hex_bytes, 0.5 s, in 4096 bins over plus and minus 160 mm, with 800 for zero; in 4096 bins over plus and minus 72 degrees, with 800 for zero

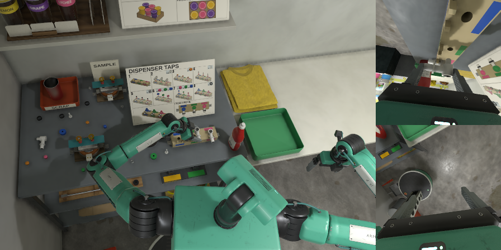R 674 1113 504, 0 100 0, 100 0 0, 110. L 181 1351 782, 69 71 16, -22 0 97, 70. Base. Camera 1453, 8 85 52, 100 -10 0

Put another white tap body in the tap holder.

7FE7FC7FE80080080000081C7FF8177FF7F57EC700800800800
